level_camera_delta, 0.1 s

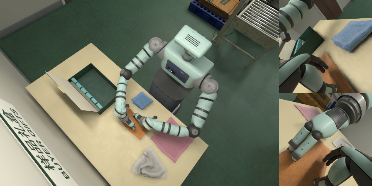R 21 1210 271, 1 100 0, 72 0 -70, 43, tips 13 11 104, 18 67 105, 3 67 105. L 80 1208 319, 0 100 0, 74 0 -67, 43, tips 13 -12 105, 18 -67 105, 3 -68 105. Base. Camera 1257, 7 91 41, 100 -7 0

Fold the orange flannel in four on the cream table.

R504509497500499501501t500500500i500500500 L497509503501502500501t500500500i500500500m500500500 B500500500
